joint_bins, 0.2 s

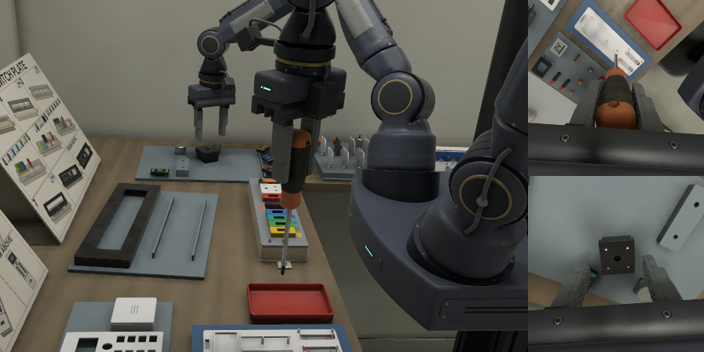R joints 37 31 10 88 -28 54 47, 449 -460 86, 0 0 -100, 87 49 0, 57. L joints -41 1 -35 106 -20 77 -41, 364 251 281, 0 0 -100, -79 -61 1, 33. Torso joints 507. Base. Camera 481 869 529, -12 -91 -38, -99 10 7

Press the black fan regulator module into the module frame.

129 132 127 122 129 130 127 132 128 128 128 128 128 128 128 0 128 128 128 128
